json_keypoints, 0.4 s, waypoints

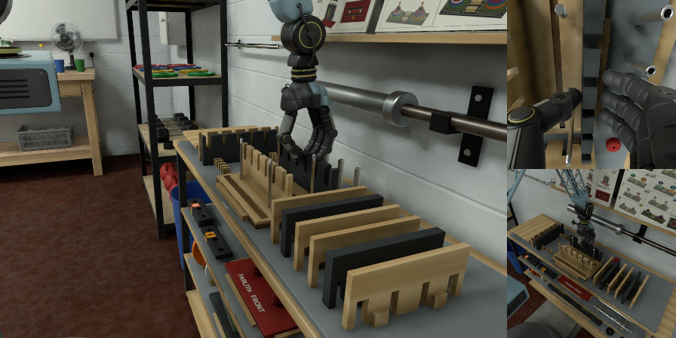R 719 -61 123, 9 -1 -100, 99 -11 9, 24, tips 0 -25 175, 30 22 178, 0 22 178, -30 22 178. Camera 180 -798 389, 44 83 -33, 89 -47 1
{"arm": {"points": [708.3, -60.1, 242.6, 697.2, -59.1, 121.1, 740.8, -63.9, 125.0], "thumb": [0.0, -25.0, 175.2], "index": [30.3, 22.4, 178.0], "middle": [0.0, 22.3, 177.9], "ring": [-30.3, 22.2, 178.2]}}

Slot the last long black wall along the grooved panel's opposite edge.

{"arm": {"points": [706.6, -54.2, 289.7, 695.6, -53.3, 168.1, 740.1, -56.8, 172.3], "thumb": [0.0, -25.0, 176.2], "index": [30.3, 22.8, 178.0], "middle": [0.0, 22.7, 177.9], "ring": [-30.3, 22.6, 178.1]}}
